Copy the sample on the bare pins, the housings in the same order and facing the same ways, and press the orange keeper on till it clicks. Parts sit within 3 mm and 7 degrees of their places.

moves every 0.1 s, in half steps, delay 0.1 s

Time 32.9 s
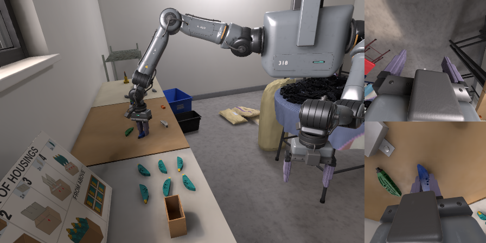C524 R440634512500600500593500464022e488504527 L582620385500600500405500531094e645594443

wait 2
R500482500
R500460503500498500500
R496438512500492500500
R493426524500486500500
R489426543501478498500
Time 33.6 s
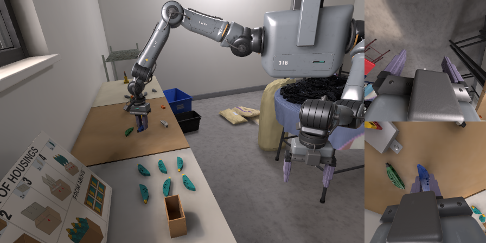C524 R440626513499600500594500467022e491497527 L582620385500600500405500531094e645594443

R482434563501472498500
R479448578500468500500
R477462587500466500500
R475476590500466500500
R474486592500466500500
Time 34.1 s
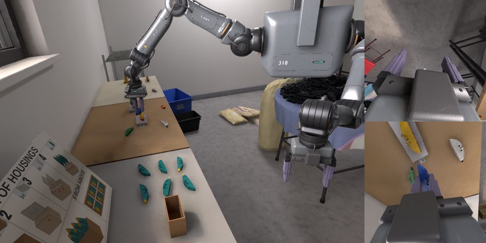C524 R435608533500600500600500497022e496487530 L582620385500600500405500531094e645594443

R476496589500470500500
R480504576500476500500
R486512551500484500500
R493518527500492500500
R497514510
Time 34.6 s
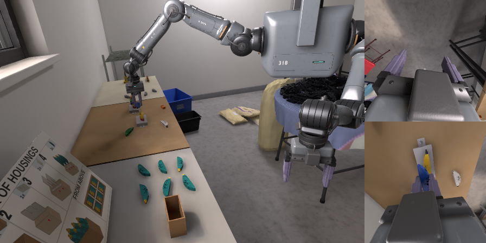C524 R429608552500600500598500519022e494492536 L582620385500600500405500531094e645594443

hold
hold
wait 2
R500504497
R498506499
R500508500
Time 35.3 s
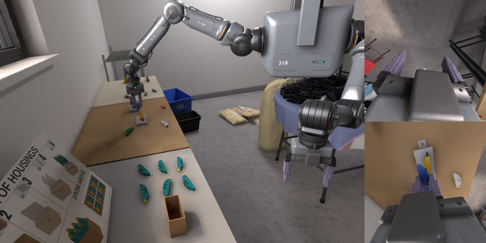C524 R429610554500600500598500520022e493494537 L582620385500600500405500531094e645594443

R502510501
R500510500
R500508500
R500508500
R500508500
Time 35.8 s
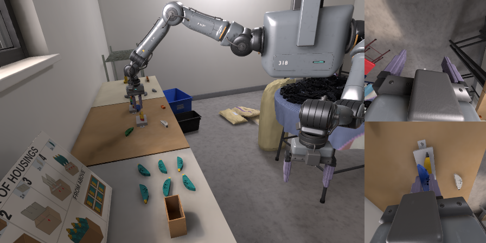C524 R429613554500600500598500520022e492496537 L582620385500600500405500531094e645594443

R500508500
R500508500
hold
hold
hold
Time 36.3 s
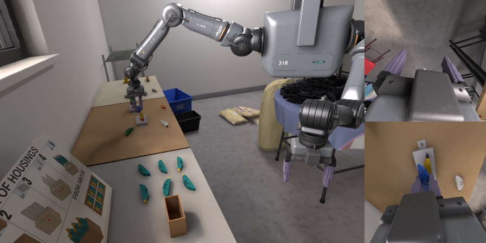C524 R429615554500600500598500520022e492497537 L582620385500600500405500531094e645594443

R500514500
R500528500
R500530500
R500524500502500501518
R500514500
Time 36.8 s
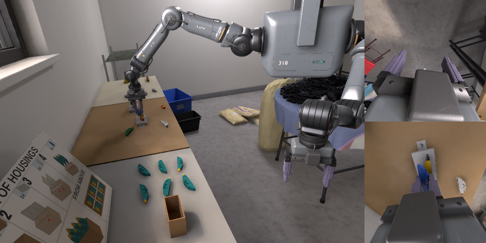C524 R429620554500600500598500520022e490500538 L582620385500600500405500531094e645594443

hold
hold
hold
hold
hold
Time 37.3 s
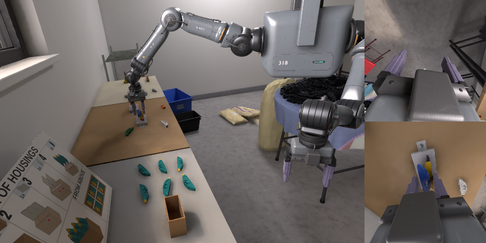C524 R429621554500600500598500520040e490501537 L582620385500600500405500531094e645594443

hold
R500482500
R500462497498502499500
R495442489497508500500
R492436477500514500500
R482454450500520500500
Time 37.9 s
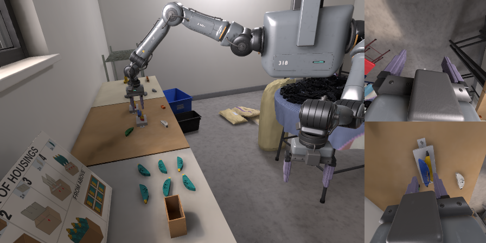C524 R429614553500600499598500517040e492496537 L582620385500600500405500531094e645594443

R474484423500526500500
R472506411501532498500
R470520412500532500500
R471536420500528500500
R477552429500524500500
